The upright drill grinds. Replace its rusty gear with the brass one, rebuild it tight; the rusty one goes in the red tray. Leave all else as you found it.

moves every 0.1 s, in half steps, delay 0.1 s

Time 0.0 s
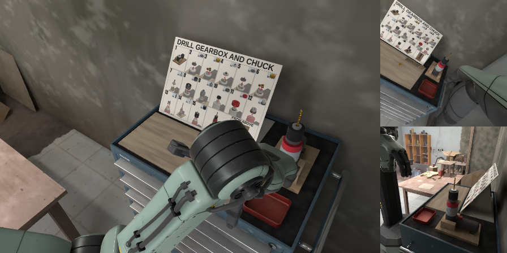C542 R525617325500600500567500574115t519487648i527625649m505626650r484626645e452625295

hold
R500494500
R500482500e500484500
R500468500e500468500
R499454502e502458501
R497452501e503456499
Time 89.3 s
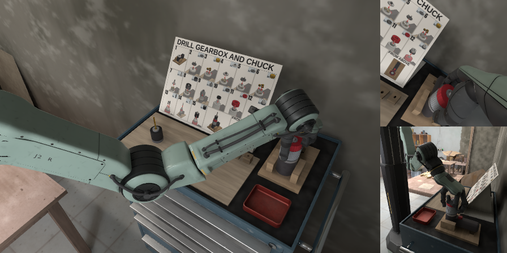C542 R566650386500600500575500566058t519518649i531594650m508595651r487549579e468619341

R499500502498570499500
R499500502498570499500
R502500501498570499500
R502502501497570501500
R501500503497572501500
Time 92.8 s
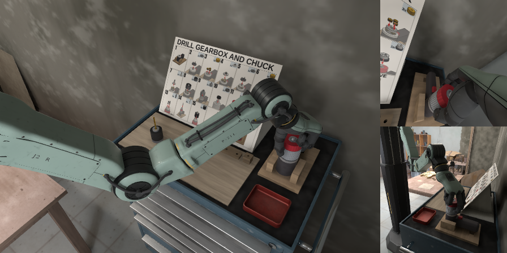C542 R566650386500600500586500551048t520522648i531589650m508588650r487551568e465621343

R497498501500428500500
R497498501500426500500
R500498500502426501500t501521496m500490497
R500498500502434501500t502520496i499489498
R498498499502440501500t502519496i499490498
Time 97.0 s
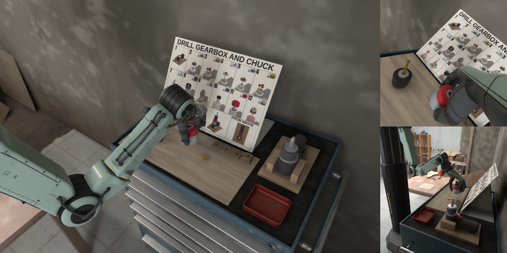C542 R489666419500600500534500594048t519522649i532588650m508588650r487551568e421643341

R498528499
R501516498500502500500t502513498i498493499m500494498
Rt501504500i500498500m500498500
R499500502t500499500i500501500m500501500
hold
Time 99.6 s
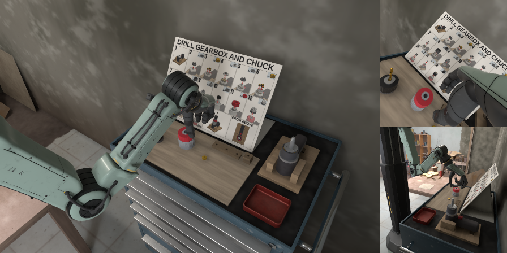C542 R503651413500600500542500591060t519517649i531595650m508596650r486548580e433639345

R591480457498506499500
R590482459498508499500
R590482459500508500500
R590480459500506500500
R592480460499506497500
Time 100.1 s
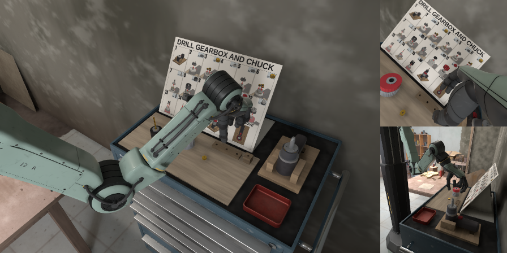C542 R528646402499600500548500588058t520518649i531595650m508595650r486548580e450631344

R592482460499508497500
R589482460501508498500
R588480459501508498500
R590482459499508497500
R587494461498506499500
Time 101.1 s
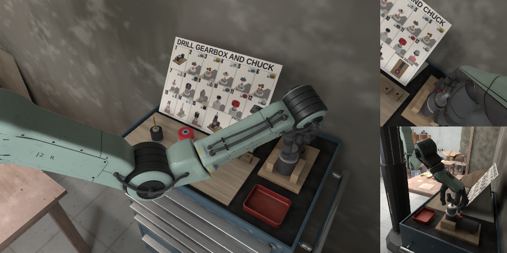C542 R566649385499600499558501581058t520518649i531595650m508595650r486548580e472615340

R499514502
R499506502
hold
Rt500502500i500498500m500498500
Rt500505500i500495500m500494500
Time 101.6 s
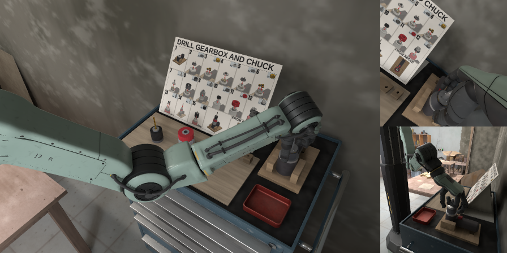C542 R566651385500600499558501581057t520518649i531594650m508595650r486548580e471616340

Rt500508500i500491500m500491500
Rt500511500i500489500m500490500
Rt500508499i500496499m500496499r500500499
Rt501518496i499493498m500492497r500500496
Rt502530491i498487496m500487495
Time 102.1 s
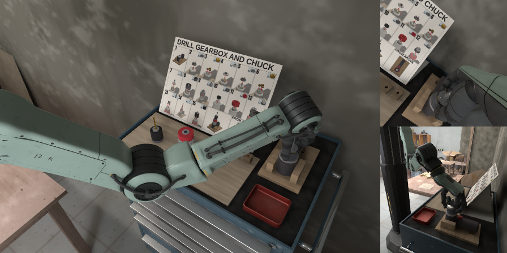C542 R566651385500600499558501581040t520527649i531586650m508586650r486548579e471616340

Rt503531490i498484496m499485494r500500496
Rt503533490i498481496m499482494r500500497
Rt503532490r500500497
Rt502531490i498482496r500500497
Rt502529491i498484496m500484495r500501497
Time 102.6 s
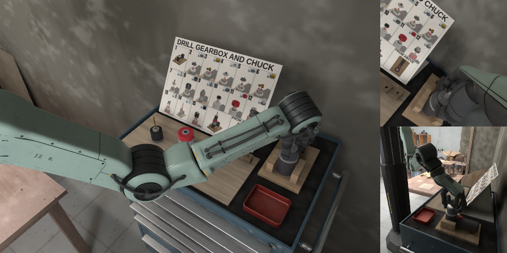C542 R566651385500600499558501581038t520528648i531585650m507585649r486548573e471616340

Rt502526493i498486497m500486496r500501497
Rt501524494i499488497m500487496r500501497
R500498500t501521495i499489498m500489497r500501497
R500488500t501519495i499490498
R500478500m500490497r500501498
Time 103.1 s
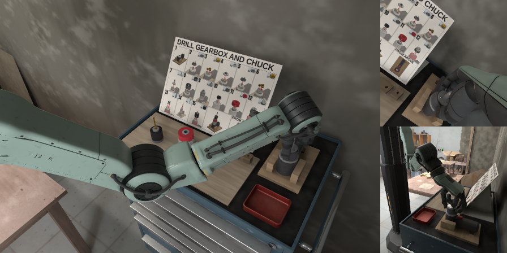C542 R566650385500600499558501581038t520528649i531585650m507586650r486550569e471616340

R500470500t501518496i498491498r500502499
R498466499
R500458500t501519496i498490498
R500452500t501520495m500489497
R496434500t501521495
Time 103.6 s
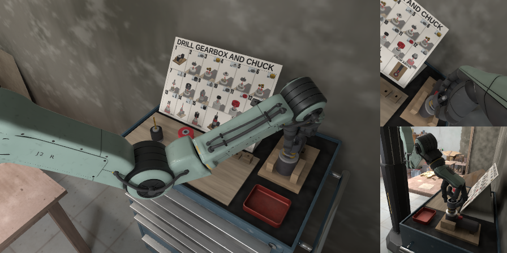C542 R566640385500600499558500581039t520528649i530585650m507585650r486552568e474613340

R487426499
R455462494
R424510491
R410544490
R410554490
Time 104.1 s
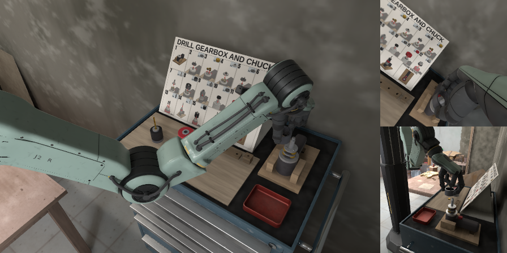C542 R552635384501600500559500581038t519528649i530585650m507585650r486552568e465621339

R411562488
R413562490
R413562490501500503500
R411562488
R411562488t501520496m501490497
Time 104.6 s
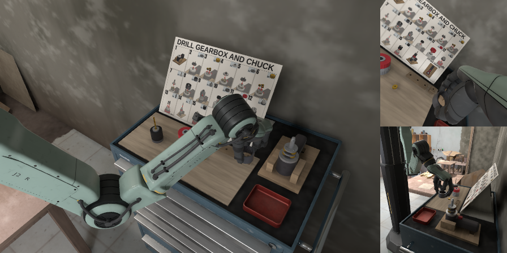C542 R527651380501600500559500581038t519528649i530585650m507585650r486552568e441637334

R416560489
R422558490
R431554491
R456548495t501519495i499491498
R483542497t501518496m500491497
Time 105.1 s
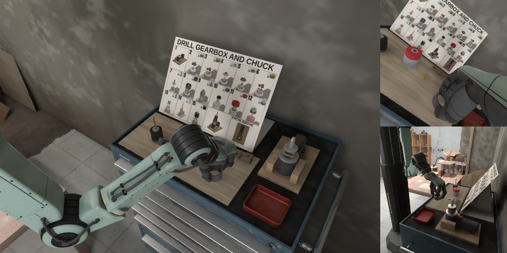C542 R508666378500600500559500581039t519527649i530585650m508585650r486552568e419645329

R498530499
R502518501t501513497i499494499m500493498
Rt500504499i500498499m500498499
Rt500499500i500501500m500501500
hold
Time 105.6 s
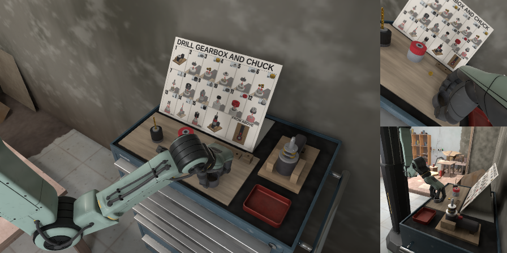C542 R508671378500600500559500581041t519526649i531585650m508586650r486552568e418645329

Ri500501500m500501500
Rt500499500i500501500m500501500
Rt500497500i500503500m500503500
Rt500493500i500506500m500506500r500498503
Rt500492500i500507500m500507500r500497507
Rt500495500r500497508
Rm500502500r500498507
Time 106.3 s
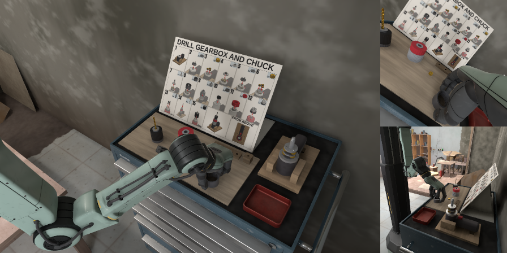C542 R508671378500600500559500581056t519518649i531593650m508594650r486549572e418645329

Rr500499505
hold
Rr500500502
hold
hold
R500490500
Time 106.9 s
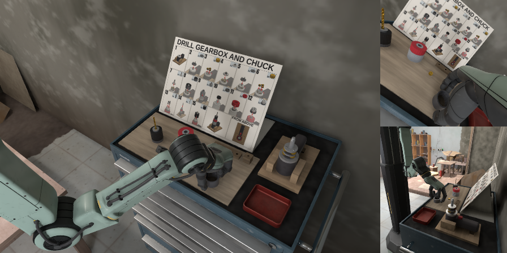C542 R508671378500600500559500581058t519517649i531594650m508595650r486548579e418645329

R503476499500502500500t500502500i500498500m500498500
R511458502500504500500t500506500i500495500m500494500
R521446503500504500500t500509500i500491500m500491500
R547442507500506500500t500511500i500489500m500489500
R572442508500508500500t500511500i500489500m500489500
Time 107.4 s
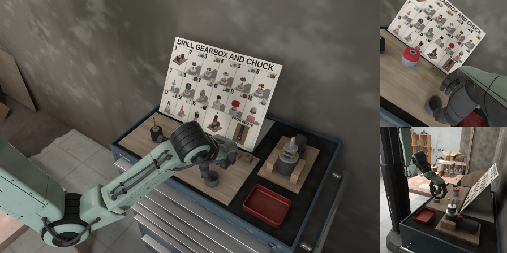C542 R513659379500600500561500579041t519526649i531585650m508586650r486548579e426643331

R583444510500508500500t500503499i500498499m500498499
R584448511500508500500t500499500i500499500m500499500
R584448511500508500500t500501500i500498500m500498500
R584446511501508498500t501500500i500501500m500499500
R584446511499508497500t501505499i499499499m500498499r500501498
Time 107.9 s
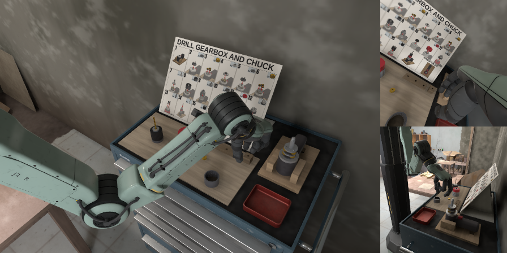C542 R537644382499600500567500574031t519530649i531580650m508580650r486548579e450632337

R584446511499508497500t500503500i500499500m500499500r500500501
R584446511501510498500t500502500i500499500m500499500r500500501
R584452511501510498500t500502500i500499500m500499500r500500498
R580478511499510497500t499500500r500500501
R569508509499510497500t500501500r500500501
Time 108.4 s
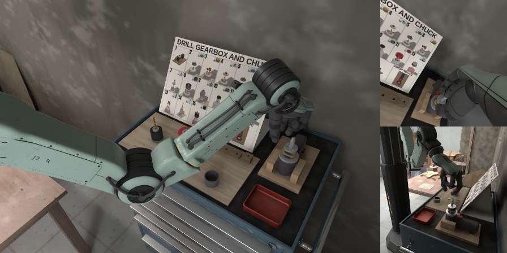C542 R560632385499600500574501568027t520534648i531579649m508579650r486548578e469617342

R541536506501510498500t500502499m500499499r500500499
R515552502501508498500m500499500r500500496
R500548500t500502500
R496530500r500500497
Rr500501497
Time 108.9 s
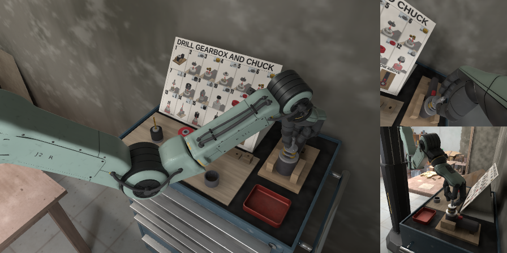C542 R566642385499600500577501564024t520536648i531579649m508578649r487548576e469617342

Rt500498501i500501501r500500504
R500502500i500499500m500501500
R500502500t500500501i500500501m500499500
Rt500505500i500496500m500496500
Rt500506499i500496500
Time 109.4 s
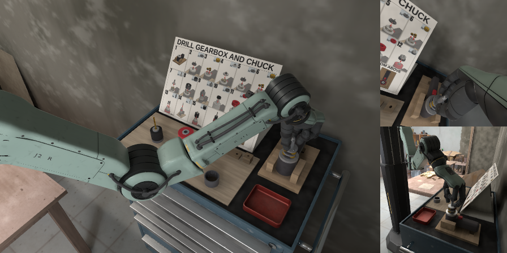C542 R566643385500600500577500564023t520536649i531579650m508577649r487548579e468618342

Rt500506500i500494500m500496501
Rt500505500i500495500m500496500
Ri500495500m500495500
Rt500505500i500494500m500494500
Rt500505500i500494500m500495500
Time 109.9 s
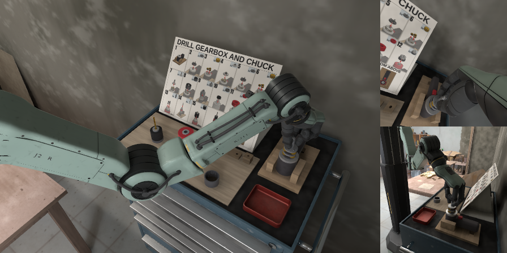C542 R566643385500600500577500564008t520543649i531571650m508570650r487548580e468618342

Rt500505500i500494500m500495500
Rt500500499i500494500m500499500
Rt500504499i500498499m500498499
R500500500500502500500t500506498m500498498r500500498
Rt500507498m500497499r500500496
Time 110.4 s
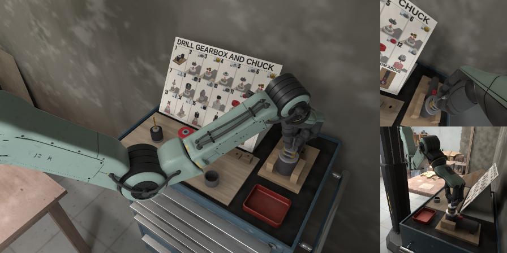C542 R566643385500600500577500563003t520545649i531566650m509568650r487548579e468618342

Ri499499499
Rr500500497
Rr500501498
hold
hold
R500494500
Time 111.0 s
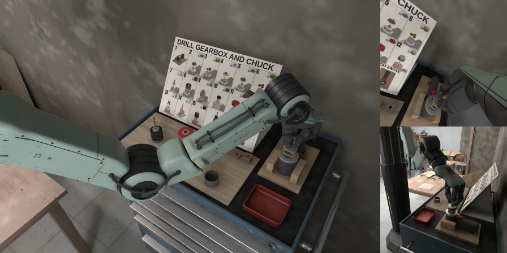C542 R566643385500600500578500563002t520546649i531567650m509568650r487549574e468618342

R500486500
R500474500
R496470500
R477476500
R453490500
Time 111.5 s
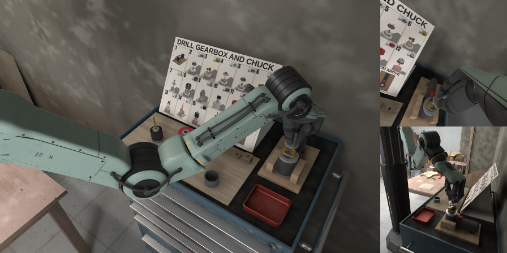C542 R565638385500600500578500563002t520546649i531567650m509568651r487549574e469618342

R430518500
R414540499
R408552498
R409556496
R409558496
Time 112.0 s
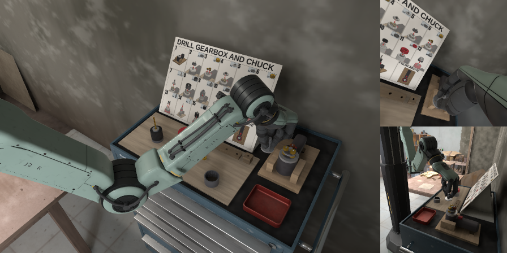C542 R544645385501600500578499563002t520546649i531567650m509568651r487549574e449633339

R413560497t500504499m499496498r500500499
R436568498
R461576500
R484566500
R498550499
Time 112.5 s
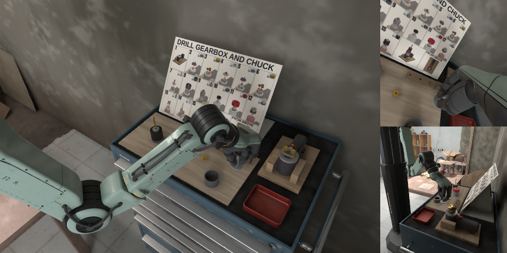C542 R526664384500600500578500563002t520546649i531567650m508567650r487549573e431641335

R500532500
R498516499t499503499m500498499
R498506499t500501500i500499500m500499500
Rt500499500i500501500m500501500
hold
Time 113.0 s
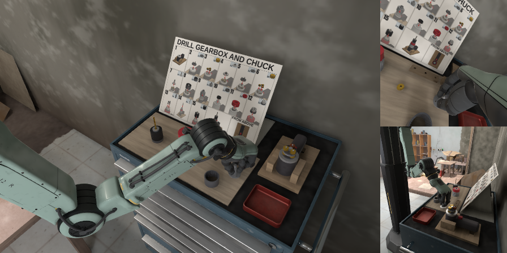C542 R526670384500600500578500563003t520545649i531567650m508567650r487549573e430642334

Rt500499500i500502500m500501500
Rt500499500m500502500
Rt500497500i500504500m500504500
Rt500493500i500507500m500507500r500500502
Rt500491500i500510500m500509500r500499504
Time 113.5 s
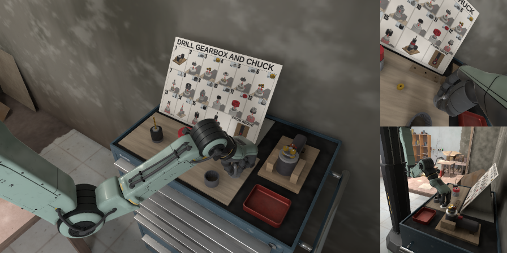C542 R526670384500600500578500563011t520541649i531571650m508572650r487549574e430642334

Rt500492500i500507500r500499505
hold
Rr500500502
Rr500500501
Rr500500501
Rt499500500
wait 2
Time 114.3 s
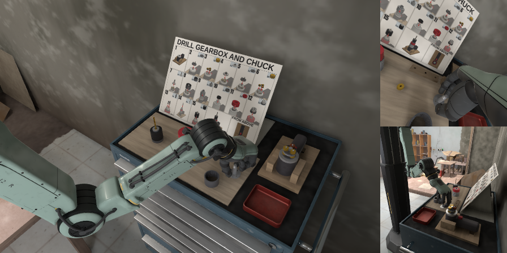C542 R526670384500600500578500563026t519533649i531578650m508579650r487548579e430642334

R500488500
R500474500
R500460500
R500452500
R500460500
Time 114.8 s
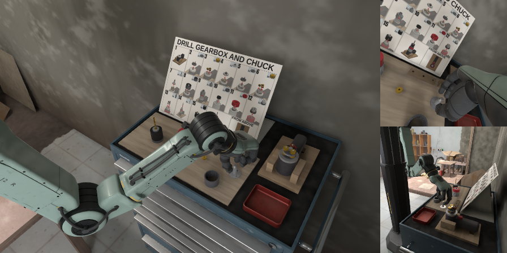C542 R526662384500600500578500563026t519534649i531578650m508579650r487548579e432641335

R500476500
R500488500
R500494500
hold
hold
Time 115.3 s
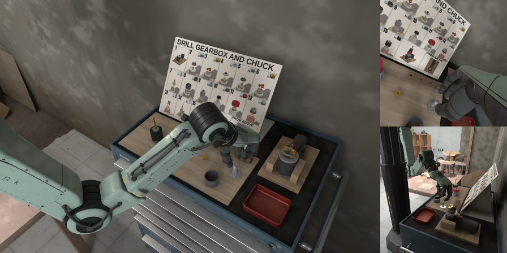C542 R526658384500600500578500563026t519534649i531578650m508579650r487548579e434640336

hold
Rt500499500i500503501m500499499
Rt500489502i499514503m499491493
Rt500473502i495530503m499478473
Rt501462500i492534500m500476454
Rt501468498i493531496m502486456
Rt500478496i493518495m501495471
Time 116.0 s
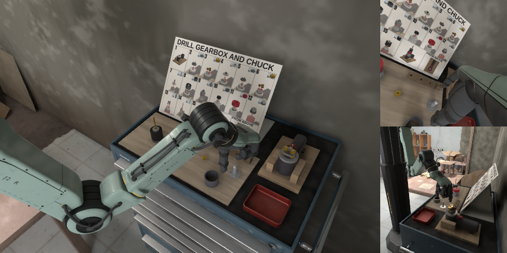C542 R526658384500600500578500563068t520497650i524616651m508553605r487548579e434640336

Ri496509497m500498488
Rm500499493
Rm500501495
hold
R500498500500502500500t500508501i500497501
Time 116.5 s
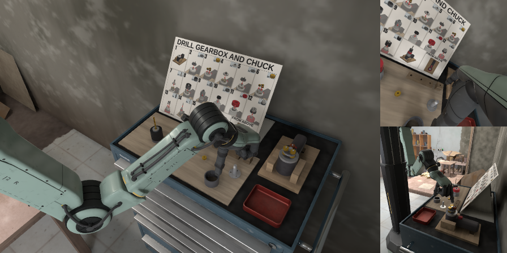C542 R526658384500600500578500563083t519487647i520625648m508553590r487548579e434640336

R500494500500506500500t500511501i500493501
R502486501500512500500t500513501i500490502
R503480502500518500500t500512500i500490500
R511480502500524500500t500511500i500490500
R517482503498530499500t500510499i500490500
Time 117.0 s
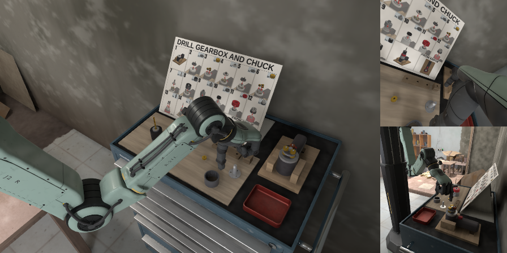C542 R527655385500600500586500552058t519505649i520611650m508553589r487548579e435640337

R524484503498534499500t500510493i499490499
R531488502501536498500t502512485i500490493
R536490503501536498500t502510483i501489488
R535492505498536499500i502490484
R535492505498536499500t501505493i502491487
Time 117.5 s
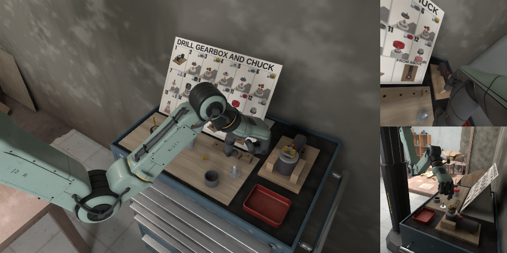C542 R536651385500600500598500520032t522522631i521593638m508553589r487548579e440637343

R536494503499536497500t501507497i502491492
R536494503499534497500t500510498i501491497
R536492503499534497500t500508500i501490500
R535492505498536499500t500505500i501495500
R535492505498536499500t500504500i500495500
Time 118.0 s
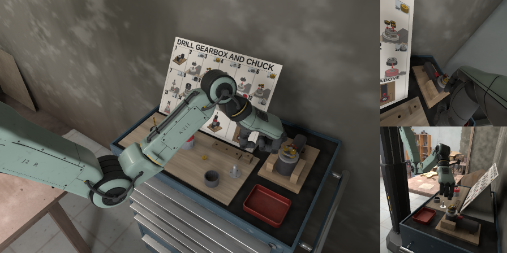C542 R546649386501600500599499485015t522532629i523579631m508553589r487548579e447631350

R536492503499536497500t500502500i500499500
R536492503499534497500t500497499i500497499m500500499r500500499
R535492505498534499500t500497500i500499500m500500501r500500501
R535494505500536500500t500501500i500497500m500500501
R535494505501534498500t500504500m500500501r500500501
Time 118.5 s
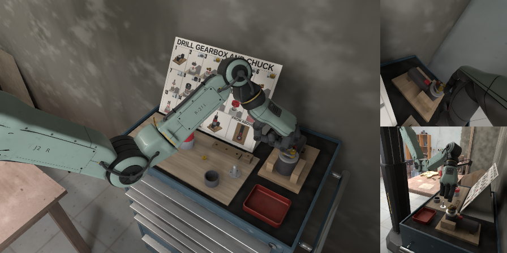C542 R556648387501600499588498453013t522532629i523577630m508553590r487548580e457622357

R531492502499530497500t500505500
R525492501498524499500t500501500
R518494501498516499500t501502499i501496499m500500498r500500498
R518496501500510500500t500501500i500499500m500500499r500500499
R520496502i500499500
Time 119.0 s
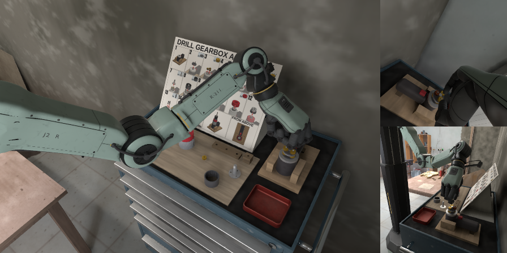C542 R563646388502600498577498436007t523537628i524573630m508552588r487548579e464613362

R520496502i500502501m500500501r500500501
R516498500
R513496501i500501500
hold
hold
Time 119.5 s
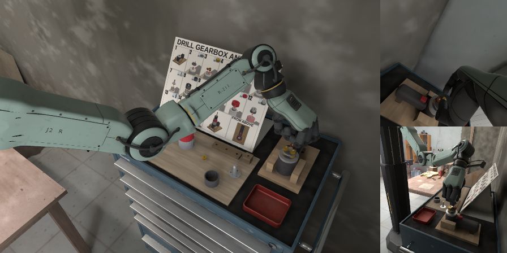C542 R567645388502600498577498436007t522537629i524575631m508552589r487548580e467610363

R500500500
hold
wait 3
R501510498
R505520496
R505524496
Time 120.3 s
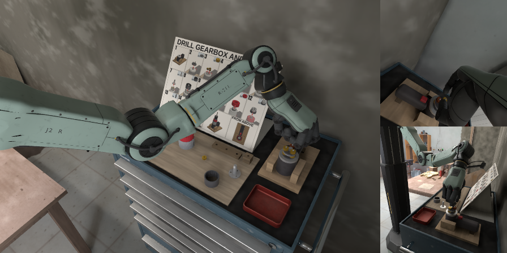C542 R567648388502600498577498436007t522537629i524575631m508552589r487548580e467610363

R503524499t500502500i500498500
R500520500t500501500i500499500
R499514502t500503499i500497499m500500499r500500499
R500508500t500502500i500498500m500500501r501500500
R500506500t500501499i500498499m500500501r500500499
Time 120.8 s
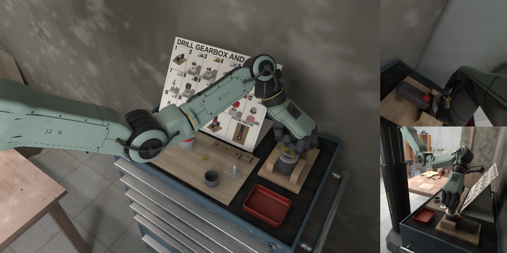C542 R568652388502600498577498436004t522540628i524572630m508552589r487548579e467611362

R500504500t500503499i500497499m500500498r500500498
R500504500t500501500i500500501m500501500r499500500
R500502500i500499500m500500499
Rt501502499i501496498m500500498r500500498
Rt501505498i501494497m500500496r500500496
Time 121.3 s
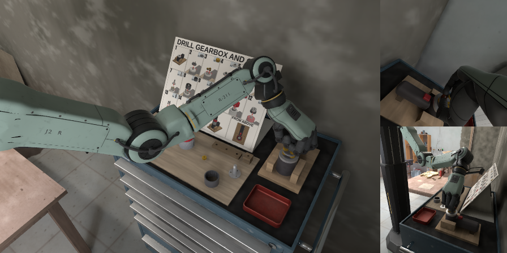C542 R568653388502600498577498436002t522541628i524571630m508553588r486548579e467611362

Rt501504498i501496498m500500496
Rt500505499i500496499m500500496r500500497
Rm500500496r500500497
Ri501495499m500500496r500501497
Rt500505498i501494498m500500496r500501497
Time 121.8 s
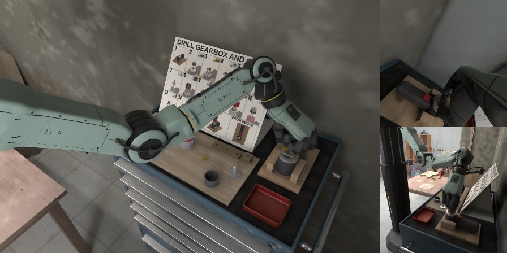C542 R568653388502600498577498436000t523542628i524570630m508553581r486549573e467611362

R500498500m500500496r500501497
R500492500500498500500t500506498i501493497r500501497
R500486500m500501497r500501497
R498482499t501506498r500501498
R500478500500502500500
